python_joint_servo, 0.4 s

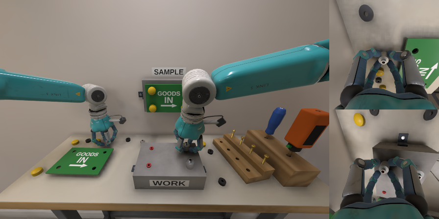R joints 72 29 -85 93 -118 73 128, 458 -74 79, 21 0 -98, -70 70 -15, 29, tips 0 -22 122, 21 0 122, 0 20 122, -21 0 123. L joints 62 36 -76 60 -101 69 -99, 544 252 19, 0 0 -100, -72 -70 0, 22, tips 0 17 123, 19 0 123, 0 -18 123, -18 0 123. Torso joints 571. Base. Head 0 25. Camera 168 0 348, 91 0 -42, 0 -100 0
right.servo_j([1.250, 0.505, -1.485, 1.625, -2.054, 1.283, 2.226])
right.gripper.move(0.029)
right.move_thumb(0.000, -0.022, 0.122)
right.move_index(0.021, 0.000, 0.122)
right.move_middle(0.000, 0.020, 0.122)
right.move_ring(-0.021, 0.000, 0.123)
left.servo_j([1.085, 0.624, -1.335, 1.043, -1.762, 1.209, -1.733])
left.gripper.move(0.022)
left.move_thumb(0.000, 0.017, 0.123)
left.move_index(0.019, 0.000, 0.123)
left.move_middle(0.000, -0.018, 0.123)
left.move_ring(-0.018, 0.000, 0.123)
torso.move(0.571)
base.move(0.000, 0.000, 0.000)
head.move(0.000, 0.436)

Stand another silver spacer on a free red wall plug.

right.servo_j([1.285, 0.556, -1.439, 1.695, -1.989, 1.335, 2.242])
right.gripper.move(0.035)
right.move_thumb(0.000, -0.024, 0.123)
right.move_index(0.024, 0.000, 0.123)
right.move_middle(0.000, 0.023, 0.123)
right.move_ring(-0.024, 0.000, 0.123)
left.servo_j([1.085, 0.624, -1.335, 1.044, -1.762, 1.208, -1.732])
left.gripper.move(0.021)
left.move_thumb(0.000, 0.016, 0.122)
left.move_index(0.016, 0.000, 0.121)
left.move_middle(0.000, -0.016, 0.121)
left.move_ring(-0.014, 0.000, 0.122)
head.move(-0.001, 0.436)
